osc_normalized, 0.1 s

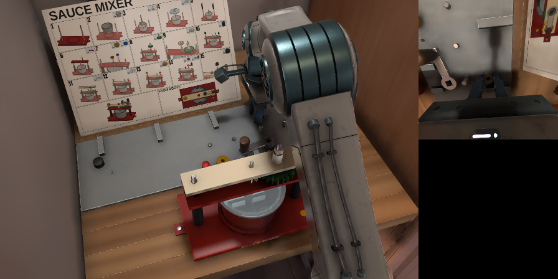R 615 -161 902, 0 0 -100, 99 -16 0, 22. Camera 60 196 1599, 59 -24 -77, -42 -91 -4

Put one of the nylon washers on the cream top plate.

[-0.004, 0.002, 0.040, 0.000, 0.000, 0.000, 0.64]
